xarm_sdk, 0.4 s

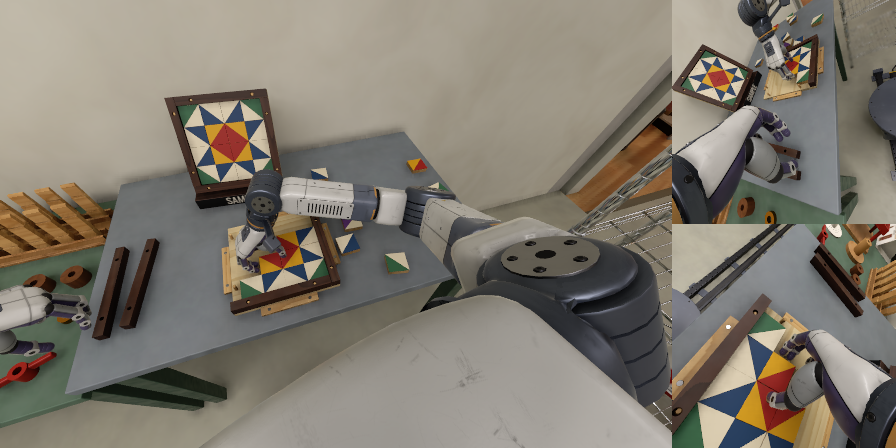R 486 -91 844, -9 -28 -96, 28 91 -30, 62, tips 15 8 124, 24 85 125, 6 85 125, -10 40 66, -21 39 59. L 479 270 962, 0 1 -100, -26 97 1, 38, tips 15 -20 125, 24 -74 125, 6 -73 125, -10 -40 66, -21 -39 59. Base. Head -35 52. Camera 111 -43 1433, 50 -35 -79, -57 -82 0
right.set_servo_cartesian([485.8, -90.9, 843.9, -162.8, 0.0, 162.7])
right.set_gripper_position(549)
right.move_thumb(15.0, 8.3, 124.5)
right.move_index(24.2, 85.2, 125.2)
right.move_middle(6.1, 85.3, 125.4)
right.move_ring(-10.0, 40.1, 65.9)
right.move_little(-21.5, 39.4, 59.2)
left.set_servo_cartesian([479.2, 270.0, 961.5, 179.6, 0.0, -165.1])
left.set_gripper_position(337)
left.move_thumb(14.8, -20.3, 124.5)
left.move_index(23.6, -73.6, 125.3)
left.move_middle(6.2, -73.1, 124.9)
left.move_ring(-9.7, -40.1, 65.9)
left.move_little(-20.9, -38.8, 59.5)
base.move(0.0, 0.0, 0.0)
head.move(-34.5, 52.5)

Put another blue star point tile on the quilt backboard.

right.set_servo_cartesian([483.0, -115.6, 878.5, -164.0, 1.4, 157.1])
right.set_gripper_position(566)
right.move_thumb(15.6, 7.9, 124.5)
right.move_index(24.2, 86.2, 125.2)
right.move_middle(6.0, 85.8, 125.4)
right.move_ring(-10.1, 40.2, 65.7)
right.move_little(-21.3, 39.5, 59.2)
left.set_servo_cartesian([479.3, 270.5, 961.3, 179.6, 0.0, -165.1])
left.move_thumb(14.9, -20.2, 124.5)
left.move_ring(-9.8, -40.2, 65.9)
left.move_little(-20.7, -38.7, 59.5)
base.move(0.0, -0.1, 0.0)
head.move(-34.4, 52.5)
